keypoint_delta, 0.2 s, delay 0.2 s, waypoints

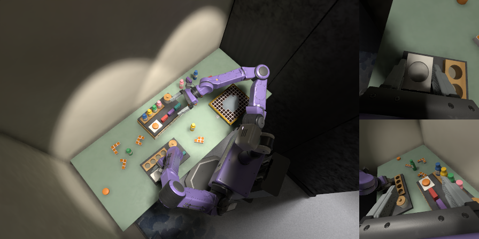R 37 1185 553, -79 45 -43, -42 11 90, 94. L -68 1397 194, -48 77 -42, -65 1 76, 56. Base. Camera 1444, 4 93 37, 100 -5 0

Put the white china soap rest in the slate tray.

R500500500 L500506500504500496496500505 B500500500
